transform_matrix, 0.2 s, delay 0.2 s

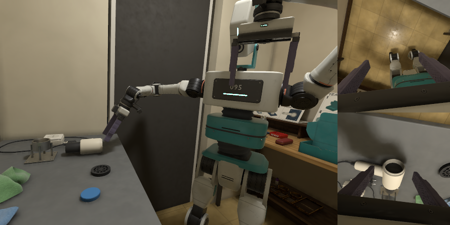R 420 -531 85, 43 -26 -87, 51 86 0, 100. L 358 102 380, 0 0 -100, 0 -100 0, 128. Base. Camera 903 165 351, -82 -55 -16, -57 82 7
right matrix: -0.748 0.507 0.429 0.420 0.437 0.862 -0.256 -0.531 -0.499 -0.004 -0.866 0.085; gripper: 0.100
left matrix: 1.000 0.000 0.001 0.358 0.000 -1.000 0.000 0.102 0.001 0.000 -1.000 0.380; gripper: 0.128
base: 0.000 0.000 0.000

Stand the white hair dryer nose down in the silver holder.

right matrix: -0.751 0.503 0.429 0.442 0.434 0.865 -0.254 -0.543 -0.498 -0.004 -0.867 0.042; gripper: 0.092
left matrix: 1.000 0.000 0.000 0.358 0.000 -1.000 0.000 0.102 0.000 0.000 -1.000 0.380
